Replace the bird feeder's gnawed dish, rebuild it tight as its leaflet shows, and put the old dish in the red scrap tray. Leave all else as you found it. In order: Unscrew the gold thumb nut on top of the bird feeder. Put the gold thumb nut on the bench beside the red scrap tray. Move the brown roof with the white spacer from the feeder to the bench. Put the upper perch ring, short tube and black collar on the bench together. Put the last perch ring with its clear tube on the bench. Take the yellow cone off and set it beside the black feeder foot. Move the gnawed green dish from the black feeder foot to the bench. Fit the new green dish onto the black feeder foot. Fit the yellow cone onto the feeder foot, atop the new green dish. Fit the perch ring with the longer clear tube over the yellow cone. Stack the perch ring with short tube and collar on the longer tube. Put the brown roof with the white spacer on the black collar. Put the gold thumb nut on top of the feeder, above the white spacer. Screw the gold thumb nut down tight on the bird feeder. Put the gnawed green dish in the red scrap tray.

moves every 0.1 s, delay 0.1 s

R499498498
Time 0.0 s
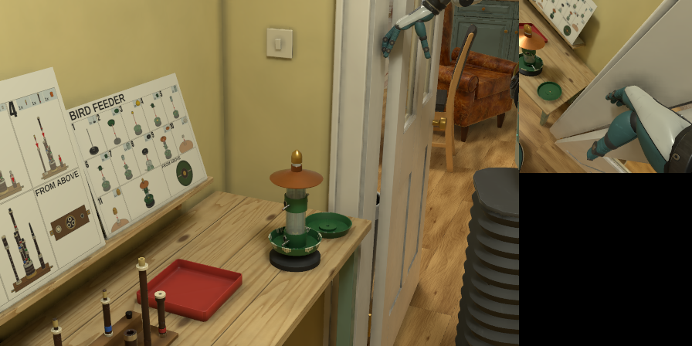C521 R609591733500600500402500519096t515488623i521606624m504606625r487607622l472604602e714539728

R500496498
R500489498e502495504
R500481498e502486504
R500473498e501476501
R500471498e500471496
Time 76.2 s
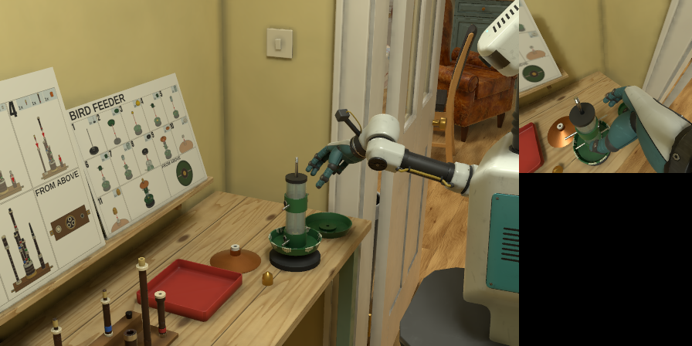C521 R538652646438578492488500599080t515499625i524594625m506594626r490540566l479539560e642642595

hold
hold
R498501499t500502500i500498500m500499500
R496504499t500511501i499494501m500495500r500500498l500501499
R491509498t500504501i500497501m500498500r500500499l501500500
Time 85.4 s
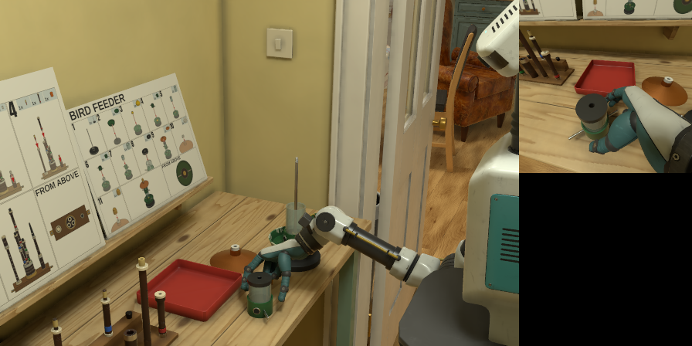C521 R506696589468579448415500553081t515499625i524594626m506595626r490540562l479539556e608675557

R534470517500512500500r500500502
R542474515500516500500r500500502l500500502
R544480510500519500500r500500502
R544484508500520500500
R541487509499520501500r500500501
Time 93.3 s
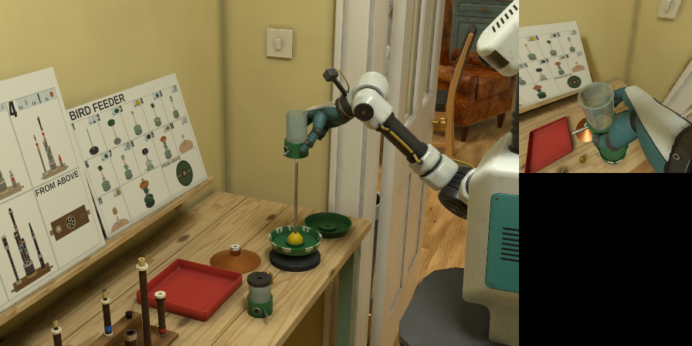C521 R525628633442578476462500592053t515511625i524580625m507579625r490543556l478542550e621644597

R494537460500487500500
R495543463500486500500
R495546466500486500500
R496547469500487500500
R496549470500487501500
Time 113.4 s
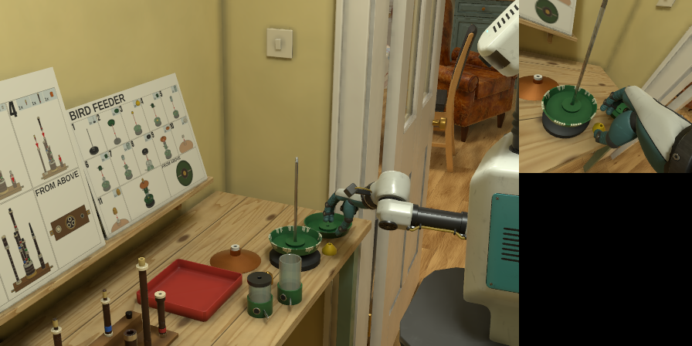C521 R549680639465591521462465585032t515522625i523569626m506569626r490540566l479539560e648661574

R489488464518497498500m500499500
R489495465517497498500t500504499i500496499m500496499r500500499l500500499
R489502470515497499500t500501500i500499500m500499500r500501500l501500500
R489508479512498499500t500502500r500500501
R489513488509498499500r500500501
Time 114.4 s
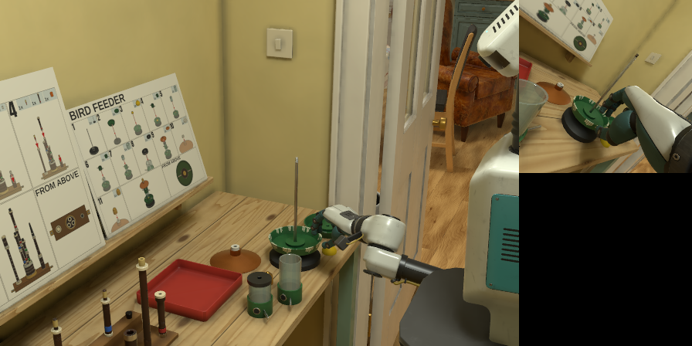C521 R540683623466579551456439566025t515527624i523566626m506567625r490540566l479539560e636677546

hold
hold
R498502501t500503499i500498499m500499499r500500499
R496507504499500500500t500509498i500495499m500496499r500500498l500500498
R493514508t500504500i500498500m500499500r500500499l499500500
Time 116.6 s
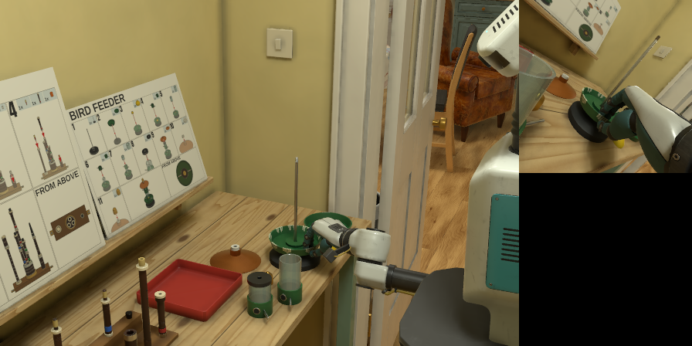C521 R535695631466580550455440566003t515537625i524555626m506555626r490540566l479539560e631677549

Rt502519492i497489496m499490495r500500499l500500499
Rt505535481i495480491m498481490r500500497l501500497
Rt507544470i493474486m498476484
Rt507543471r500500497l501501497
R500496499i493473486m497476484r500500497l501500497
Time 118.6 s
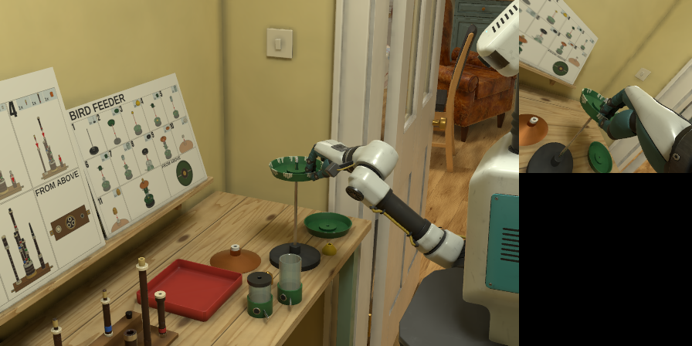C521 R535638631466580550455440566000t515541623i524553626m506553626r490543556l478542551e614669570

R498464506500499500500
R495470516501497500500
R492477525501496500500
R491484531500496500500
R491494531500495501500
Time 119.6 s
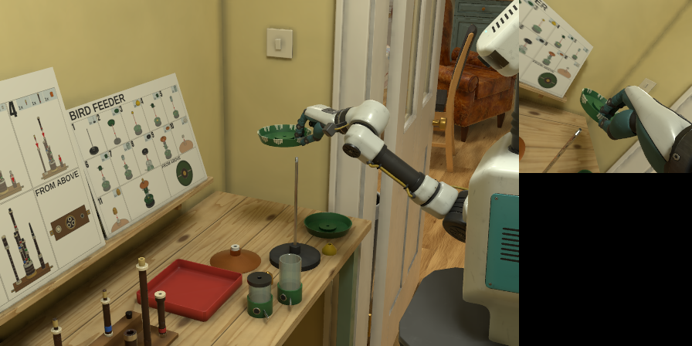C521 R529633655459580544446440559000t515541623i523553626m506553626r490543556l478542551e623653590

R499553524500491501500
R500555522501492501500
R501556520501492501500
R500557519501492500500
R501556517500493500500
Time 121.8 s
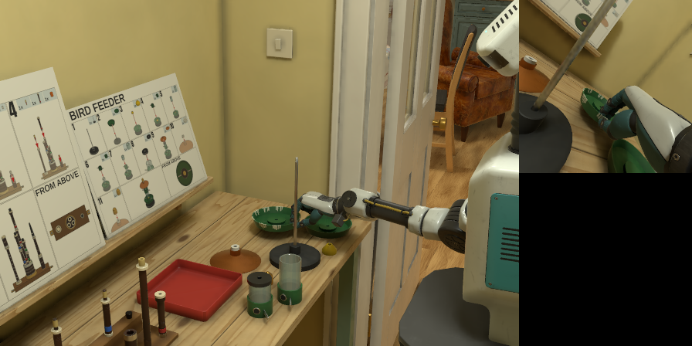C521 R528697674450580533433440544000t515541623i523553626m506553626r490543556l478542551e616658586

hold
R501500498
R501502499500499500500
R501505499499499499500
R501505500497499496500
R501506499496500493500
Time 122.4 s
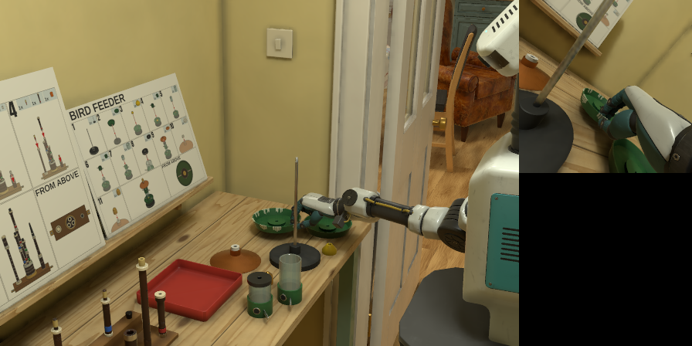C521 R529699675451581532432441544000t515541623i523553626m506553626r490543556l478542551e615657586

R500503500495500492500
R499503499494500491500
R498501499494500491500
R499502499494500490500
R500502499495500490500
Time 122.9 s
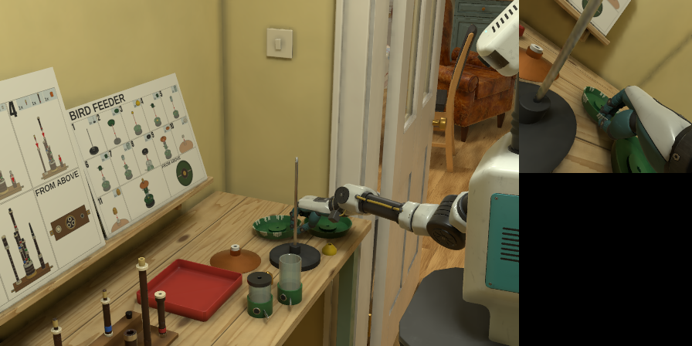C521 R528703675463590523424456549000t516541623i523553626m506553625r490543556l478542551e608654587

R499501499495500492500
R499501499496500493500
R500500499497500495500m498477485
Rt506538478i494477488m498481488
R501499499t505532484i495481491m499484491
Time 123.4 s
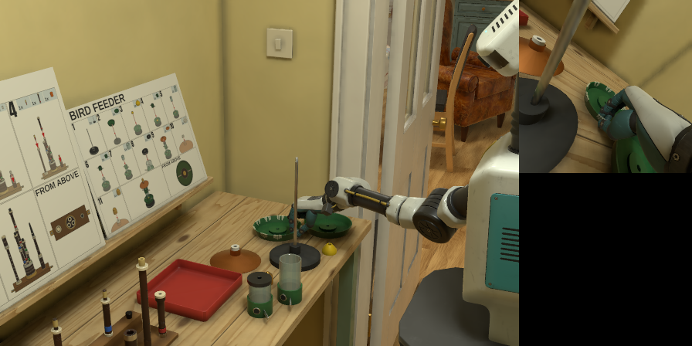C521 R528705675474595516420469551000t516539624i523552626m506551625r490543556l478542551e602652589

hold
Rt504533483m498485491
hold
Rt505535482i494484492
Rt502519493i496492496m498492496
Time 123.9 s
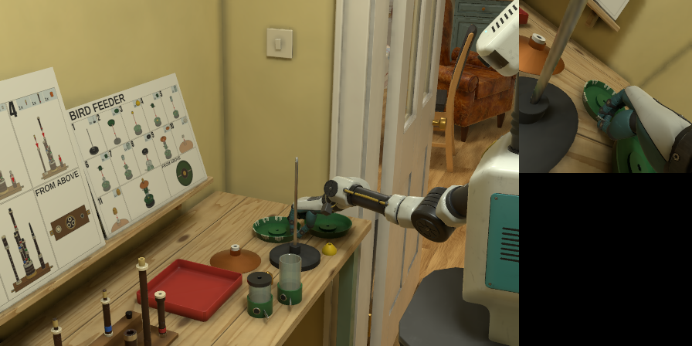C521 R528705675474595516420470551000t516538624i525551625m507551625r490543556l478542551e602651589

Rt500499500i501500500m499500500
Rt500497500i502502500m499502500
Rt500496500i502504500m500504500
R501495498t500492500i503514501m500512500r500499502l500499501
R502492497t500489499i500514499m500514500r500497503l501498505
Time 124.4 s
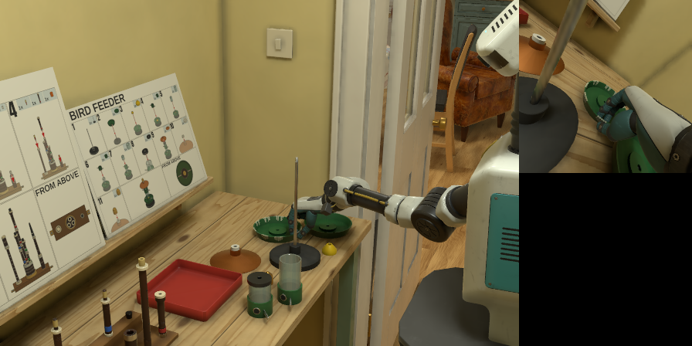C521 R528705675474595516420470551006t515533625i526555625m506555625r490543556l478542551e602651589

R504487496t500494499i498510499m500510500r500499505l500499504
R506480495t500498500i497503500r500499503l500499503
R509473494500502500500t500501500r500501504l500499504
R515469493499505502500r500500504l501499504
R521471492499508504500
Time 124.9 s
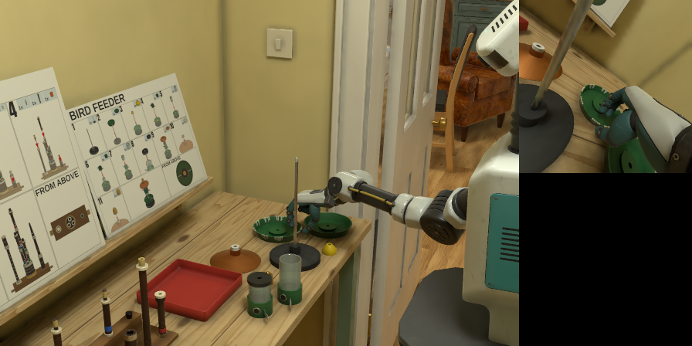C521 R531697674475595516421470553026t515526624i524567626m506567625r490541562l478539557e612654588

R525476491499512505500r500500502l501500502
R528483491499515506500
R528488492498516507500r500499501
R528492493498517508500r500499501
R528494493498518509500
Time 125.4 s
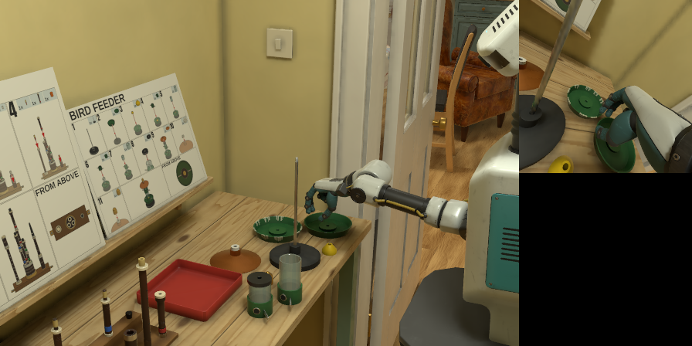C521 R544687670470593521438464570025t515526624i524566626m506567625r490541565l479539560e633656587

R528496493498518508500
R527498494498517508500
R524499495499517508500
R521502496499515508500
R516505498499513506500
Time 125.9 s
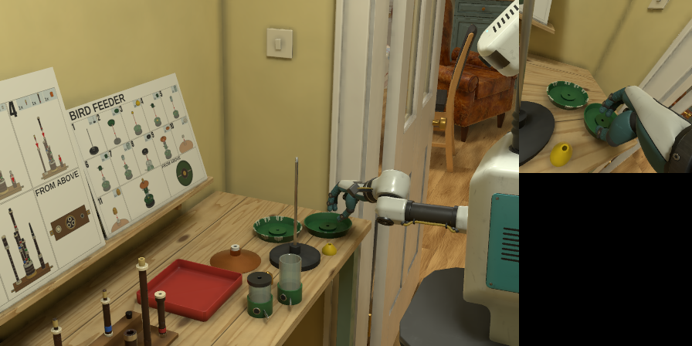C521 R557686668464589529468459585025t515526624i524566626m506567625r490540566l479539560e648653584

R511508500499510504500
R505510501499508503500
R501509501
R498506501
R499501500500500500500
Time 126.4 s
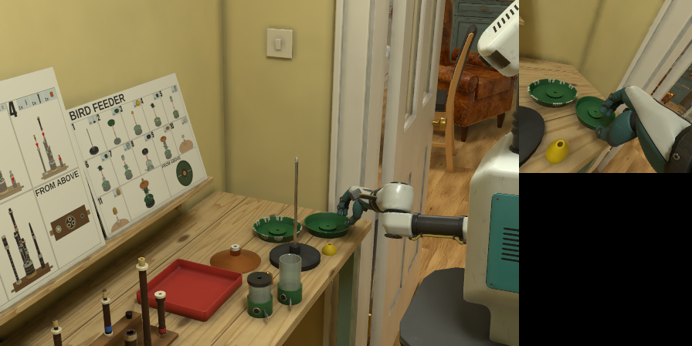C521 R561691668463587533482459589025t515526624i524566626m506567625r490540566l479539560e647657581

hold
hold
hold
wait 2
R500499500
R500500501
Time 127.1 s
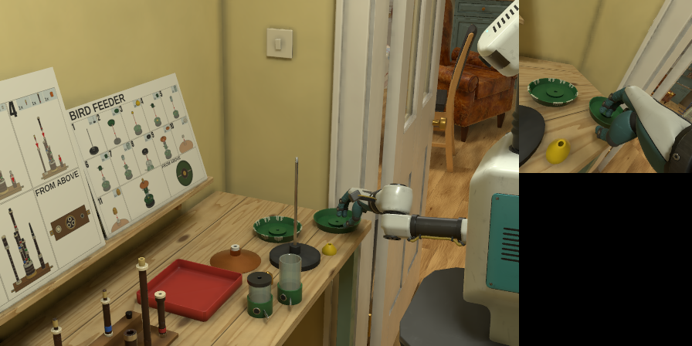C521 R561691669463587533482459589025t515526624i524566626m506567625r490540566l479539560e646657581

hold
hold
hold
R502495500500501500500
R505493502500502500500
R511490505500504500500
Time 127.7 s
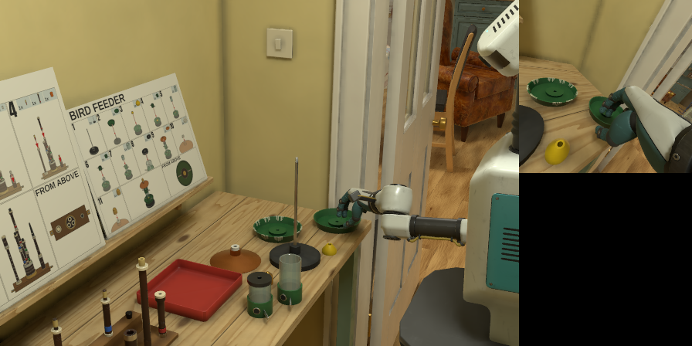C521 R561691669463587533483459590025t515526624i524566626m506567625r490540566l479539560e647656582

R514490508500506500500
R512494511500506500500
R508501512500506500500
R503505508
R499506504
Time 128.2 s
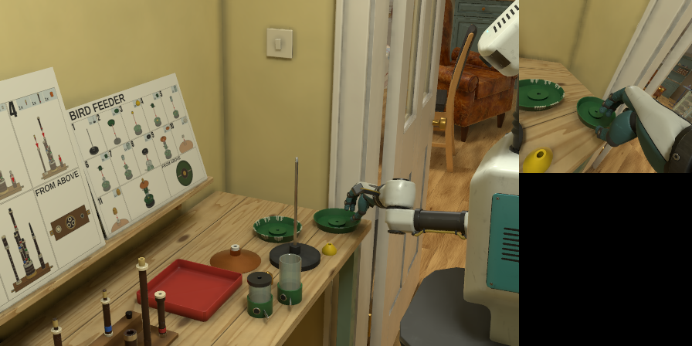C521 R567690675466587536491459591025t515526624i524566626m506567625r490540566l479539560e647654583

hold
R499500500
hold
hold
R499500500i500499499
R498503501t500506499i499495499m500497499l500500499
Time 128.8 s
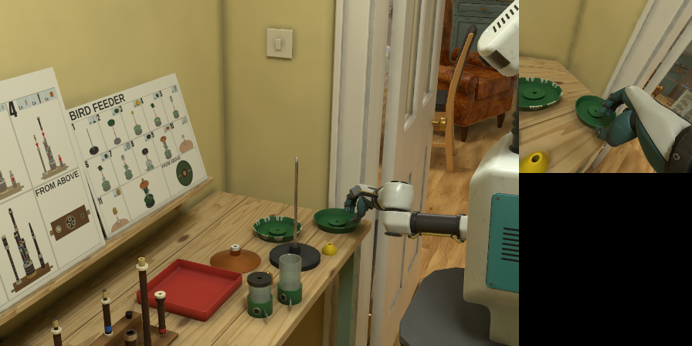C521 R566691676466587536491459591025t515526624i524566626m506567625r490540566l479539560e645655583

R497508503t500502500i500499500m500498500l500501500
R495513506t500509498i499496499m500496499r500500499l500500499
R492518508t500498501i500501501m500501501r500500501l500500501
R491519508t500507498i500496499m500497499r500500499l500500499
R492517506t499496502i501502501m500501501r500500501l500500501
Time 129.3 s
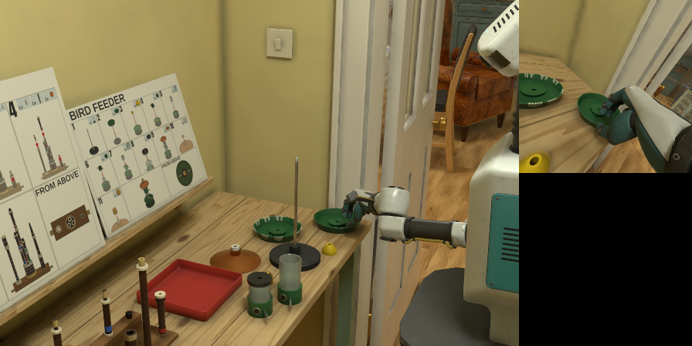C521 R564699679467587536491459591017t515531623i523563625m506564625r490540566l479539560e636660581

R494513504t500497501
R496509503
R498505502i500501500
R499501500
hold
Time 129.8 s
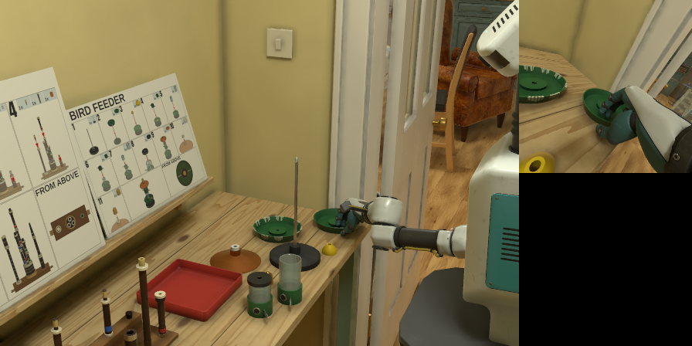C521 R561705681467587536491459591020t515529624i524564626m506565625r490540566l479539560e630662580

hold
Rt500505500i500494500m500495500
hold
Ri500494500m500494500
Rt500504500i500494500m500494500
Rt500504500i500494500m500495500
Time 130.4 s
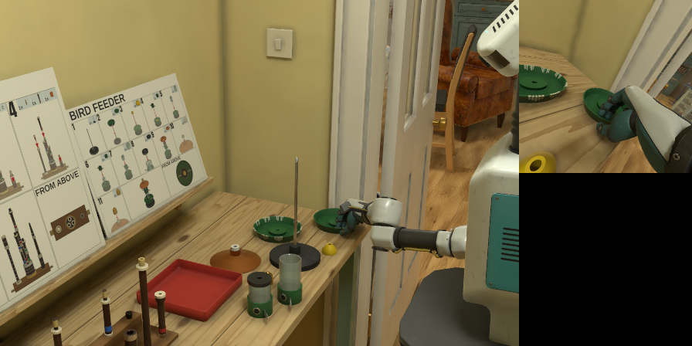C521 R561705681467587536491459591009t516534624i524558626m506559626r490540566l479539560e630662580

Rt499504500i500493500m500494500
Rt499504500i500499499m500495499
Rt500501500i499497499m500499500l500500499
Rt502519492i497489495m499492495r500500498l500500498
Rt505536481i495480491m498484490r500500497l501500497
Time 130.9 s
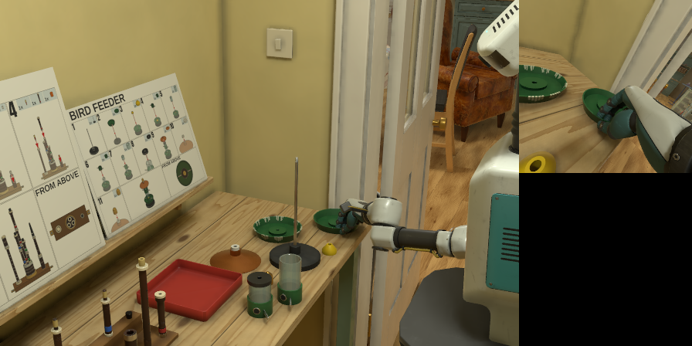C521 R561705681467587536491459591001t515537625i524554626m506553626r490540566l478539560e630662580

Rt507545470i493474486m498478485r500500497
R500498499r500500497l501501497
R500496499i494474486r500500497
R500493499r500500497l500500498
R500488499m498478485r500500497l500500498
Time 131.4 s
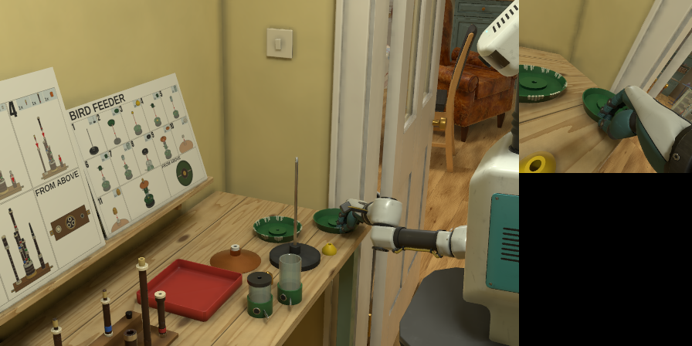C521 R561704681466587536491459591000t515541623i524553626m506552625r490540561l479540555e630662580

R500481499
R499473497r500501497l500501498
R497464495500499500500
R494457492501498500500
R491451489501497500500t507542472r499501499l500501498
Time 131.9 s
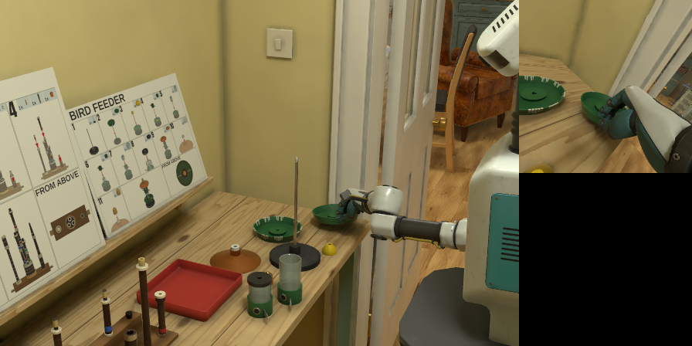C521 R560693680466587536491459591000t515541623i524553626m506552625r490541558l479540553e636658583

R487448485501497500500
R484445482502496500500
R483445480502496500500r500501499
R482446479502495500500
R482447478502495501500
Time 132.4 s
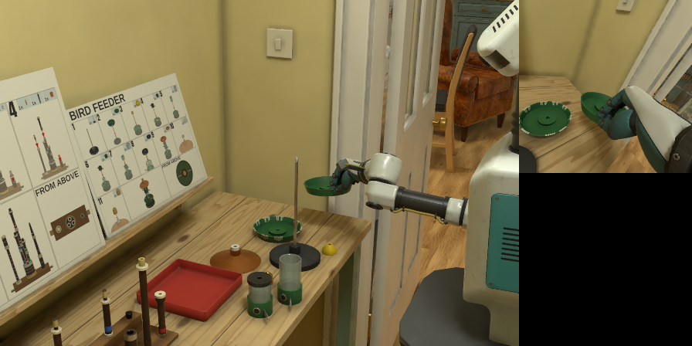C521 R553667672464586536485457589000t515541623i524553626m506552625r490542556l478541551e640651589

R481446477503495501500
R482448477502495501500
R482448476502495500500
R482448473503495500500
R481450470503494501500
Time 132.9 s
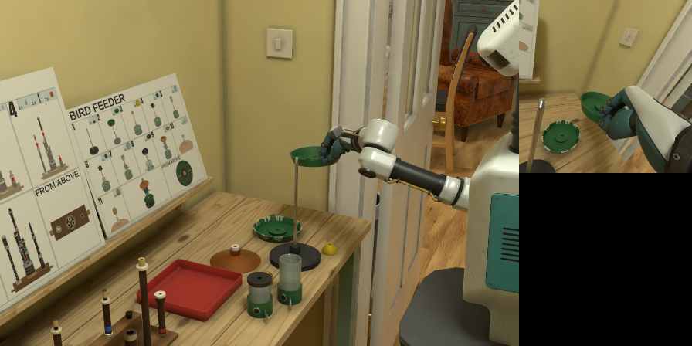C521 R544641661460584536478453586000t515541623i524553626m506552625r490542556l478541551e634648593

R482454468502494501500
R484459467502495501500
R486469466502496500500
R489481465502496500500
R493493464502496500500
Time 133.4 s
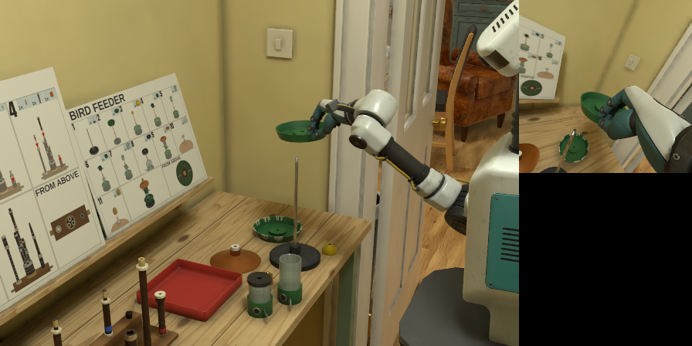C521 R535622645456583535471450582000t515541623i524553626m506552625r490542556l478541551e615653590

R496502463502497501500
R497509466501497501500
R498513474501498500500
R498514484
R499510492500499500500
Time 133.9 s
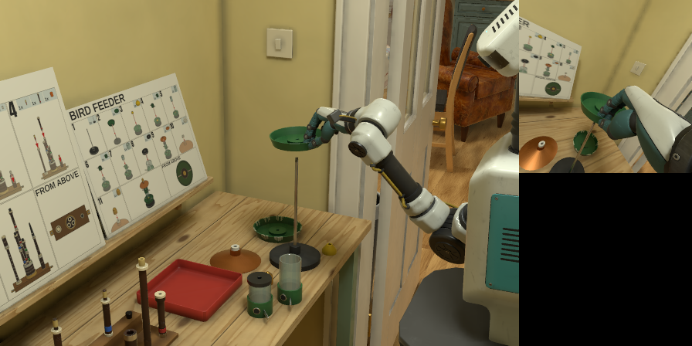C521 R533626630454582535468448579000t515541623i524553626m506552625r490542556l478541551e610663578

R500506496
hold
R500499498
hold
hold
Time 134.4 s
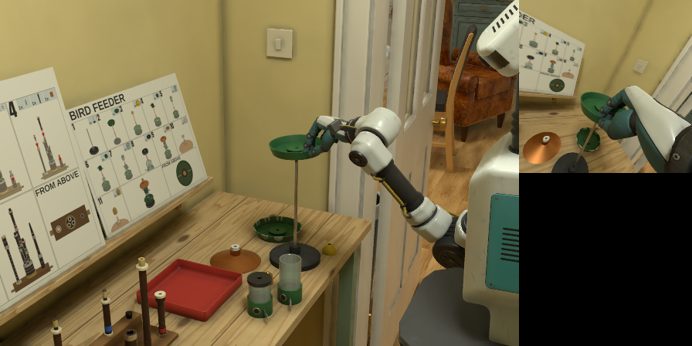C521 R533629629454582534467448579000t515541623i524553626m506552625r490542556l478541551e611664577

Ri492473485
hold
R501499499501500501500
R501502499501500503500
R501505499501500504500
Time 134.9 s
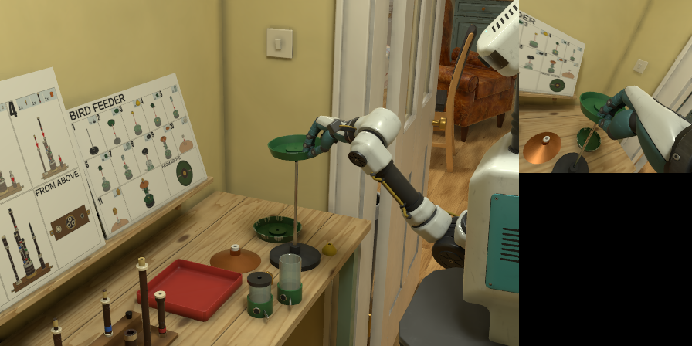C521 R533629630453581535467448579000t515541623i524552626m506552625r490542556l478541551e613664577

R501507499500500504500
R502506499500500503500
R502504498
R501502498
R501501499
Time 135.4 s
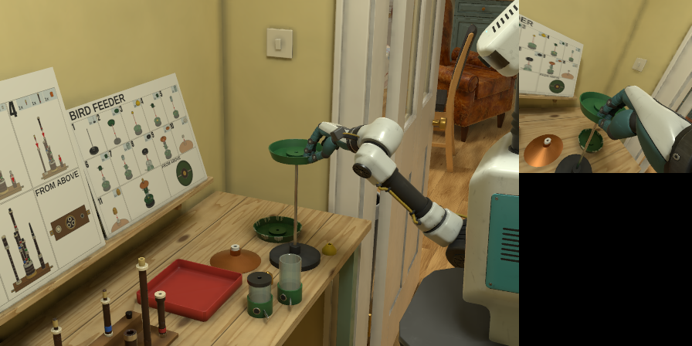C521 R533633630449579535470446579000t515541623i524552626m506552625r490542556l478541551e619665577

R500500500
R499499501
R498499499
R498499497
R499499496
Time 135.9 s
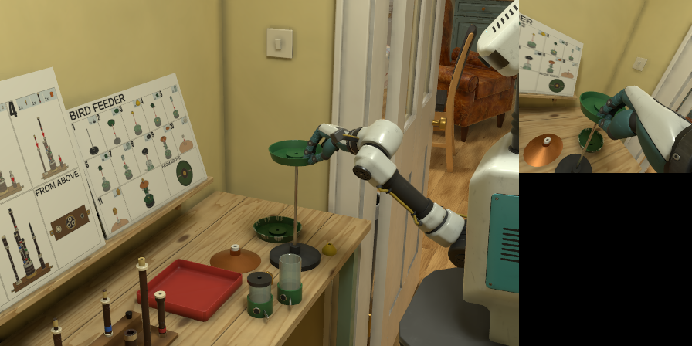C521 R533633630449579535470446579000t515541623i524552626m506552625r490542556l478541551e619666576

R500499497
R501501498
R501504499
R500504499
hold
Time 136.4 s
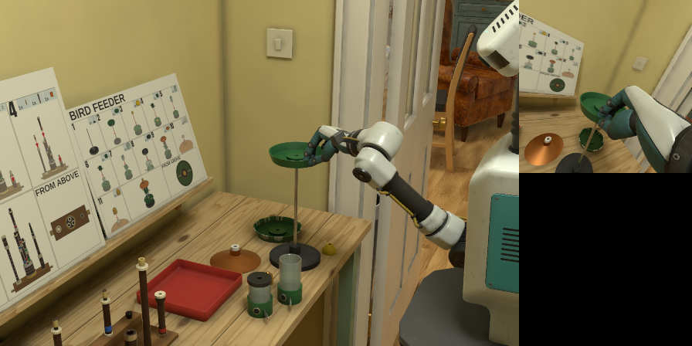C521 R533635630449579535470446579000t515541623i524552626m506552625r490542556l478541551e620666575

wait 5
Rt507542473
hold
hold
R499501498
R500505498
R500513498
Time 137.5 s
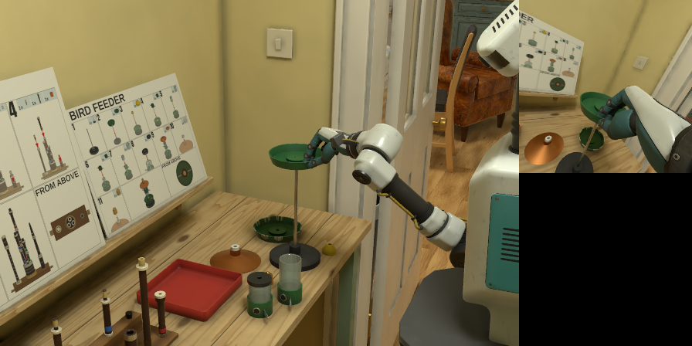C521 R533636630449579535470446579000t515541623i524552626m506552625r490542556l478541551e621667574

R500520499500500501500
R500529499
R500537499499500501500
R500546499
R500552499
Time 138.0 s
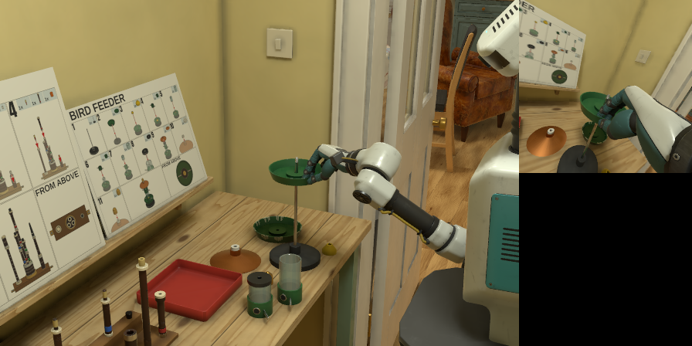C521 R533651630449579534471447579000t515541623i524552626m506552625r490542556l478541551e628671567

R500556498
R500557498
R500553499
R500547499
R500538499
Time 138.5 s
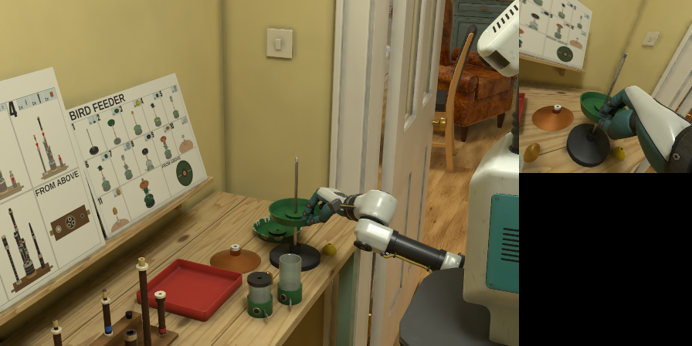C521 R533679630449579534471447579000t515541623i524552626m506552625r490542556l478541551e633676555

R500531499
R500522499
R500516499
R499509499i491472484
R500505499
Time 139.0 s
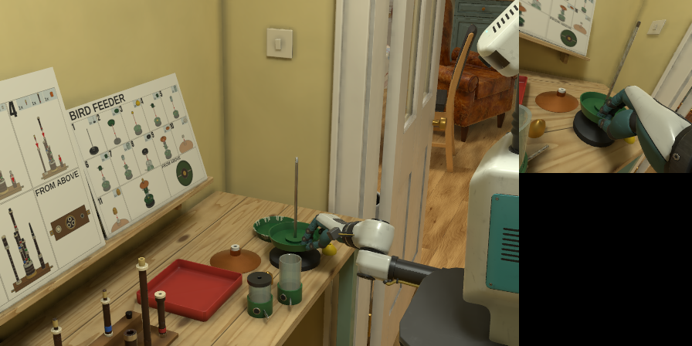C521 R533693630449579534471447579000t515541623i524552626m506552625r490542556l478541551e633677552

R500501499
hold
hold
hold
Rt503523489i496485493m499488493
Rt500499500i500499500m500499500
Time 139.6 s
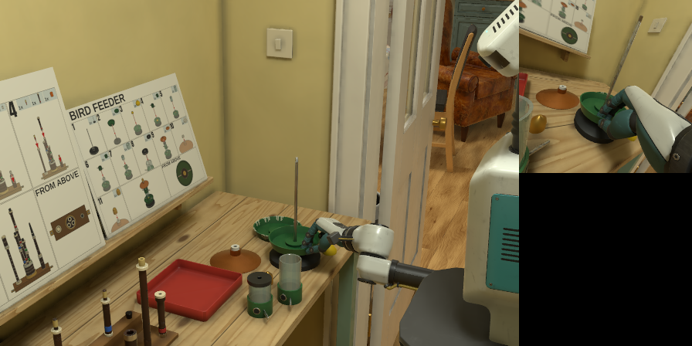C521 R533694630449579534471447580000t515540623i525552626m505552625r490542556l478541551e633677552

Rt500498500i500502500m500502500
Rt500498500i498505500m501504500
R501496498t500492500i498512499m500511499r500499502l500499501
R504493497t500486500i499517499m500514500r500497503l500498505
R508487494t500491500i499510499m500510500r500499506l500499504
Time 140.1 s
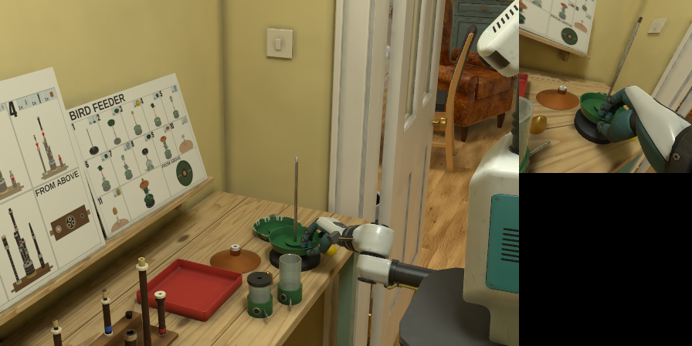C521 R534693629448579534471447579018t515530624i524564625m506563625r490541558l478540552e633676552

R511482493i500503500m501504500r500499504
R513480494499500499500r500500503l501499504
R513481496498500499500r500500502l501499504
R511486498498500499500r500500502
R507491500498500499500r500500502l500500502
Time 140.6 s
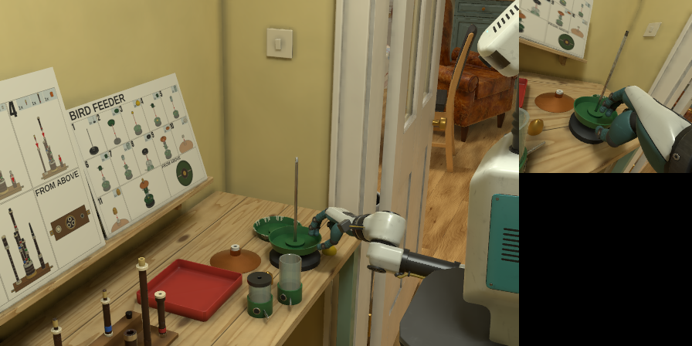C521 R540685627449580532470448580026t515526624i524567625m507567625r490540564l479539558e641674555

Rr500500502
R501497500499500500500r500500502
hold
hold
hold
